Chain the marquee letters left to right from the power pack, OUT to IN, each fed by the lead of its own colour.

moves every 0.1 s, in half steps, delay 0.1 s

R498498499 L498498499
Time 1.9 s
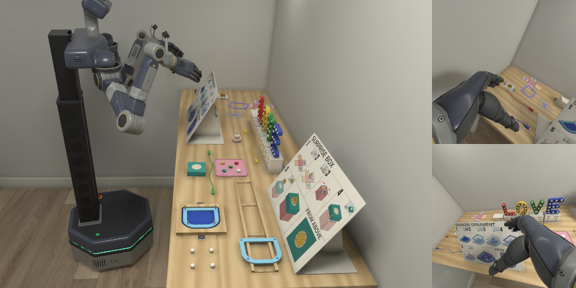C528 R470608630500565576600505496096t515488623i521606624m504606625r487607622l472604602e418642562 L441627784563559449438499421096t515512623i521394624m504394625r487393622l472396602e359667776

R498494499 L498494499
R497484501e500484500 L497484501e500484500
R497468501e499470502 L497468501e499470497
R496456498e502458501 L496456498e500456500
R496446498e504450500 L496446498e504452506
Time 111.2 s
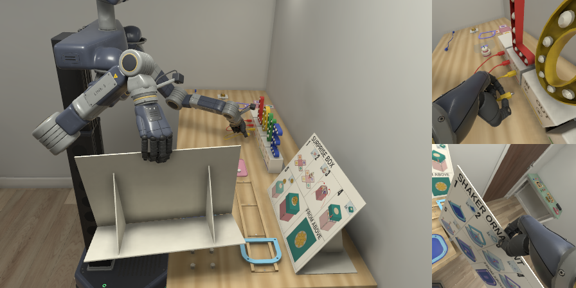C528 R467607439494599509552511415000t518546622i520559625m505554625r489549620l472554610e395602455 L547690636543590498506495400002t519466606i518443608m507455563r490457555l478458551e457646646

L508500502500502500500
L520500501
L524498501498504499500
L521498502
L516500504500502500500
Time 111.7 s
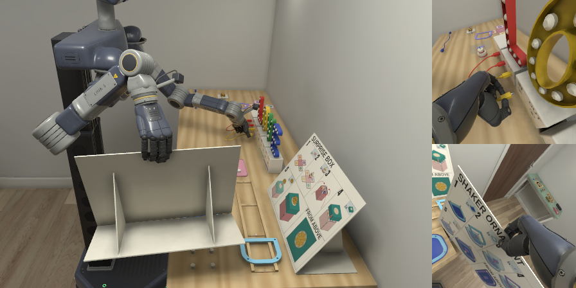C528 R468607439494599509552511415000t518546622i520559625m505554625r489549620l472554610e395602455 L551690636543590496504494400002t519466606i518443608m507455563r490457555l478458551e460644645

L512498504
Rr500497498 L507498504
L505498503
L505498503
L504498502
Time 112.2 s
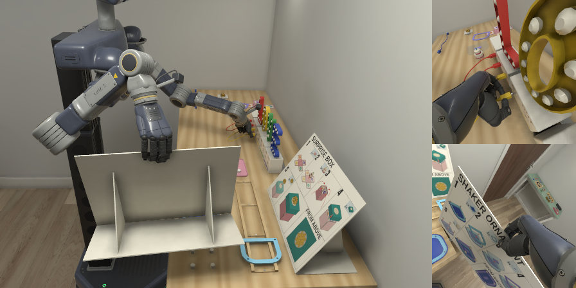C528 R467607439494599509552511415000t518546622i520559625m505554625r489549620l472554610e395602455 L554690636543590497503495400002t519466606i518443608m507455563r490457555l478458551e462642644

L504498502t500493497
L506498501t501491496i502509495
L506496501t501490495i502510494
Lt502488494i503512493
L504496500t502486493i503513491
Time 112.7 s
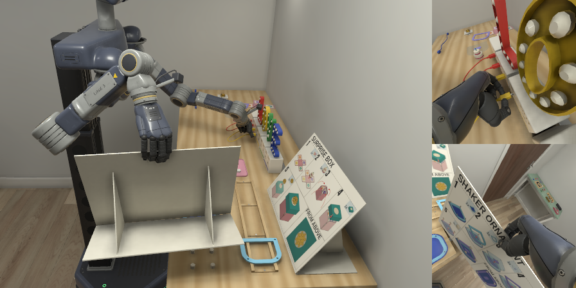C528 R467607439494599509552511415000t518546622i520559625m505554625r489549620l472554610e395602455 L555690636543590497504495400002t518466606i518443608m507455563r490457555l478458551e463641643

Lt502485492i503515490
hold
hold
hold
hold
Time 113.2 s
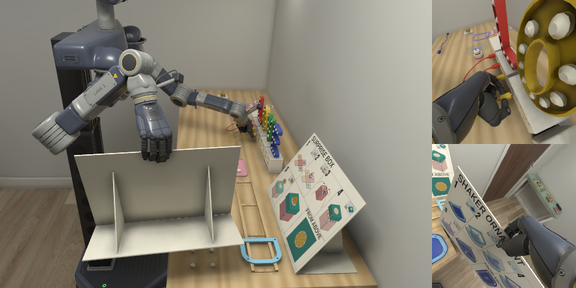C528 R467607440494599509552511415000t518546622i520559625m505554625r489549620l472554610e395602455 L555690636543590497504494400001t518465606i520443608m507455563r490457555l478458551e463641643

L504498500
L507498499t503480488i503519486r500500501
L507496499t504479487i504520485
L510494498t503477486i504522484
L512496499t504477486
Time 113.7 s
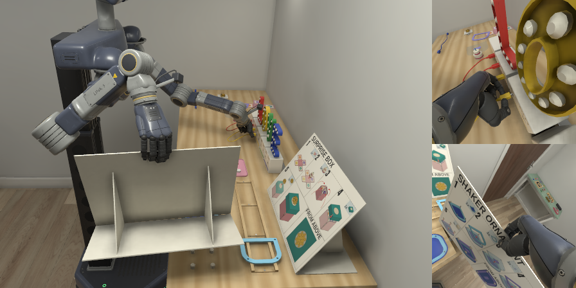C528 R467607439495599509552511415000t518546622i520559625m505554625r489549620l472554610e395602455 L555690636543590497504495400001t517465606i518443608m507455563r490457556l478458551e463641643

L513496500
L513494500
L514494498
L516494499
L516492499
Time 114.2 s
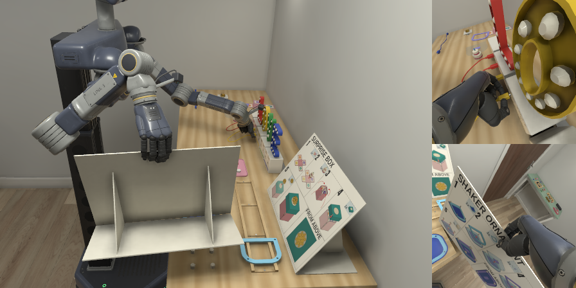C528 R467607440495599509552511415000t518546622i520559625m505554625r489549620l472554610e395602455 L557690636543590497504495400001t515465606i518442609m507455563r490457556l478458551e465639642

hold
hold
L510494498i505523482r500500499
Rr500496498
hold
hold
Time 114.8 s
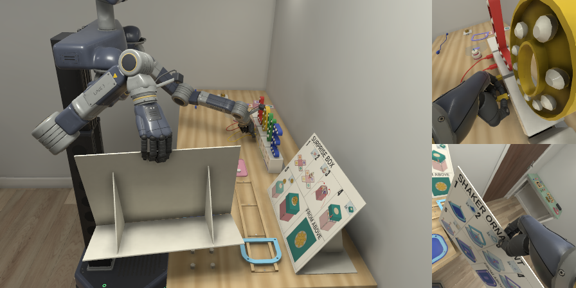C528 R467607440495599509552511415000t518546622i520559625m505554625r488549620l472554610e395601455 L557690636543590497504495400001t516465606i519442609m507455563r490457556l478458551e465639641

Rr501495498 L513492497
L515490496
hold
L514490498
hold
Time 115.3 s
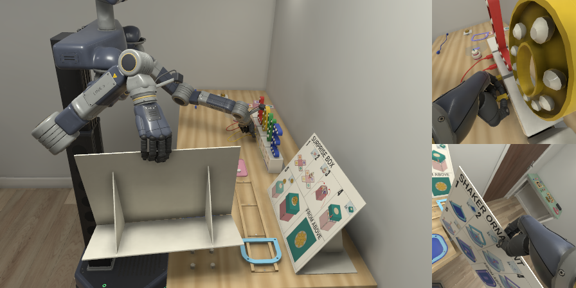C528 R467607440495599509552511415000t518546622i520559625m505554625r488548620l472554610e395602455 L558690636543590497504495400001t515465606i519442609m507455563r490457556l478458551e466638641

hold
hold
hold
L511492496
L513492496t507478486
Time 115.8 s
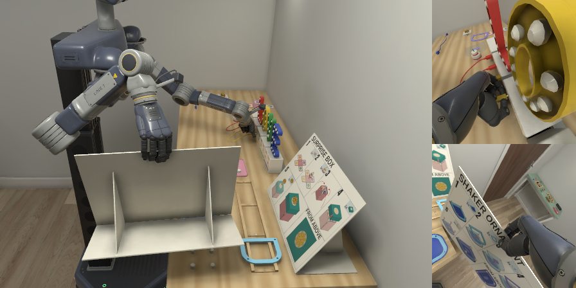C528 R467607440495599509552511415000t518546622i520559625m505554625r488548620l472554610e395602455 L558690636543590497504495400001t515465606i519442609m507455563r490457556l478458551e466638641

hold
hold
hold
L515492496
hold
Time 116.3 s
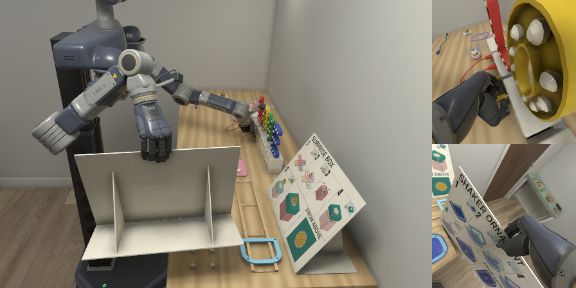C528 R467607440495599509552511415000t518546622i520559625m505554625r488548620l472554610e395602455 L558690636542590497504495400001t516465606i519442609m507455563r490457556l478458551e466638641

L515492496t505478485
hold
hold
hold
L513494497
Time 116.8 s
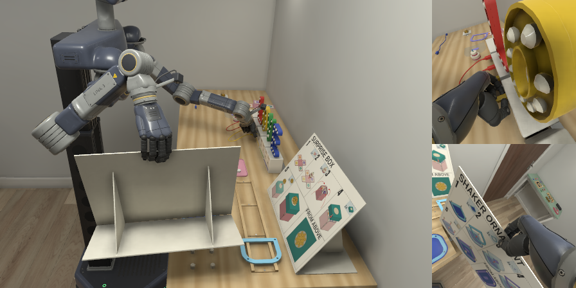C528 R467607439495599509552511415000t518546622i520559625m505554625r488548620l472554610e395602455 L559690636543590497504495400001t517465606i518442609m507455563r490457556l478458551e466638640

L514496498
hold
hold
hold
L510496498t502488493i503513492
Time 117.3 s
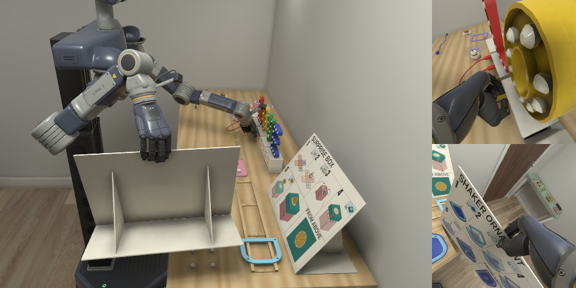C528 R467607439495599509552511415000t518546622i520559625m505554625r488548620l472554610e395602455 L559690636543590497504495400001t516465606i518442609m507455563r490457556l478458551e467637640

L507498499500500500500t501500500i500501500
L502498501t500502500i500499500
L499498502t500503501i500497500
Rr501495497 Lt500504500i500496500
L499498502i500496500
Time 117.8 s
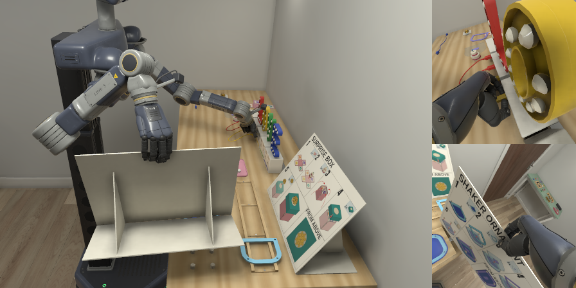C528 R468607439494599509551511415000t518546622i520559625m505554625r488548620l472554610e395602455 L559690636542590497505495400005t516468607i518440608m507455563r490457556l478458551e466638640

Lt500501500i500496501
hold
L496496503t500501500i499494500m500501502r500501502l500501501
L492486503t501502500m500501506r500502504l500502504
L482474500500502500500r500503505l501503504
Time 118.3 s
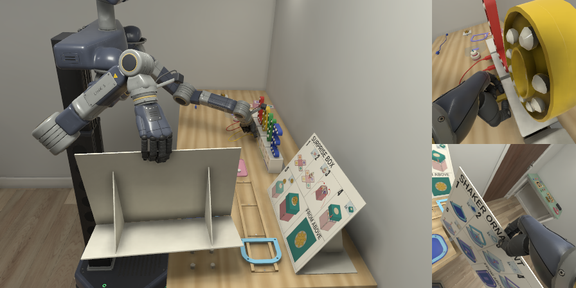C528 R468607439494599509551511415000t518546622i520559625m505554624r489548619l472554610e395602455 L559688636543590497504495400010t517470606i517433608m507456565r490458558l478459552e466638641

L464454486500508500500i500501500m500500506r500501506l501501505
L451440468500518500500i500503500m500500506e473522531
L443448444501528498500r500499503l500500503
L443462422501538498500r500500502
L448476409500542500500l500500502
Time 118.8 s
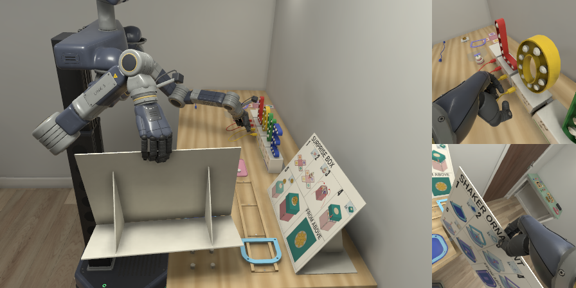C528 R467607440495599509552511415000t518546622i520559625m505554624r489548619l472554610e395602455 L547676623542590489484495401010t517471606i517435608m507456573r490459564l478461558e458645647

L449486405502544501500m500500501r500501501e480516499
L450490403503544499500r500501501
L452492404501542498500
L452496404498542499500
L452498404498544499500e494506490
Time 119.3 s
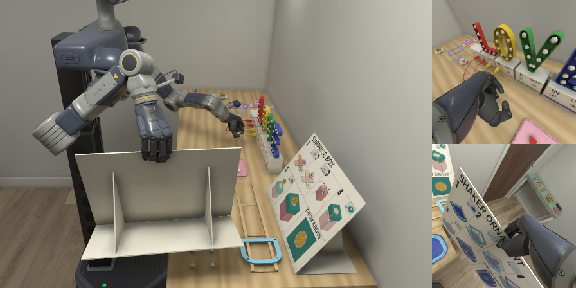C528 R467607439494599509552511415000t518546622i520559625m505554624r489548619l472554610e395602455 L533673596535590474446497416010t517471606i517435608m507456574r490460566l478461559e453649645

L453502402501544498500e500502491
L453502402501542498500e502502487
L452504404498542499500e504502484
L452506404498542499500e505500482
L452512404499544497500e505498480
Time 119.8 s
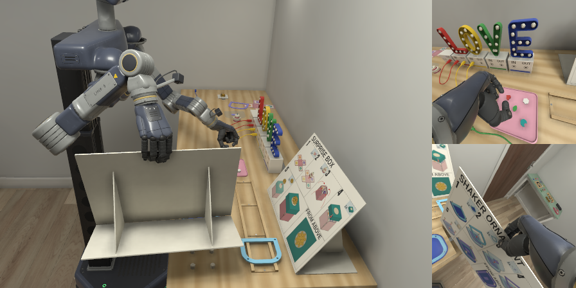C528 R467607439494599509552511415000t518546622i520559625m505554624r489548619l472554610e395602455 L520675568523590463417498444010t517471606i517435608m507456574r490460566l478461559e453650641

L454518405499544497500e508498479
L455526408499542497500e509498478
L456532410498542499500e510496476
L459534417498540499500e510494476
L464532426499534497500e510494476
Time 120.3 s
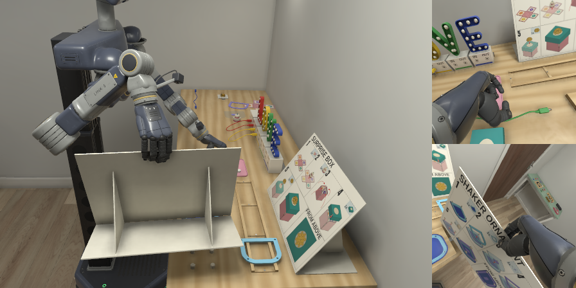C528 R467607439494599509552511415000t518546622i520559625m505554624r489548619l472554610e395602455 L508682542508590456402499481010t517471606i517435608m507456574r490460566l478461559e456649635

L473524446498524499500e508494479
L484514470498512499500
L490506488
L496502500500502500500
hold
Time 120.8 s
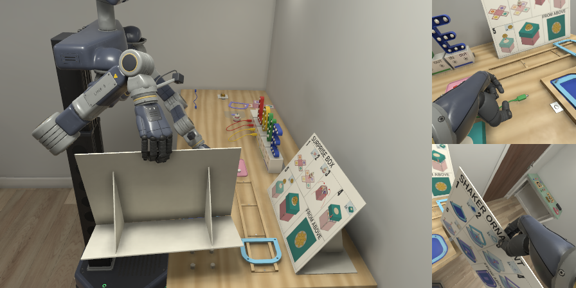C528 R467607439494599509552511415000t518546622i520559625m505554624r489548619l472554610e395602455 L503687533503590456400500493010t517471606i517435608m507456574r490460566l478461559e457648632

hold
L499498502
hold
hold
hold
L498502495
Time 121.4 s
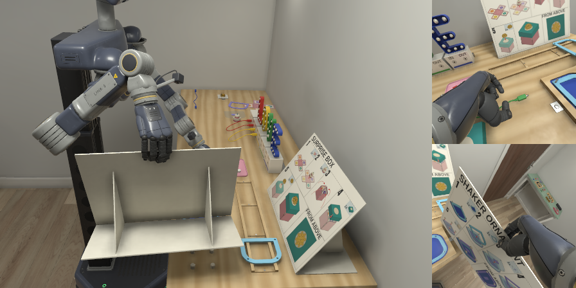C528 R467607439494599509552511415000t518546622i520559625m505554624r489548619l472554610e395602455 L504687533503590456400500494010t517471606i517435608m507456574r490460566l478461559e457648632

L499508484
L501518471
L504528462
L501536462498500499500
L499540470
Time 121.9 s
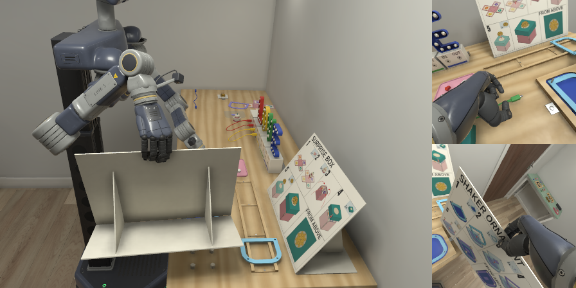C528 R467607439494599509551511415000t518546622i520559625m505554624r489548619l472554610e395602455 L505692526503590456400500494010t517471606i517435608m507456574r490460566l478461559e458647624

L499532484
L500520496
L500510500
hold
hold
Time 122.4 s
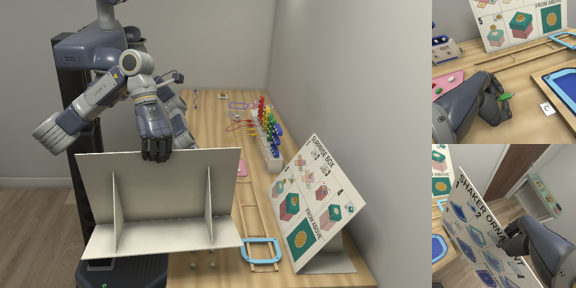C528 R467607440494599509552511415000t518546622i520559625m505554624r489548619l472554610e395602455 L505698522503589455400500494010t517471606i517436608m507456574r490460566l478461559e457647621

hold
L496502503t500495500i501505500
Le505494498
L496504503i501505500
Li501505500
Li500505500
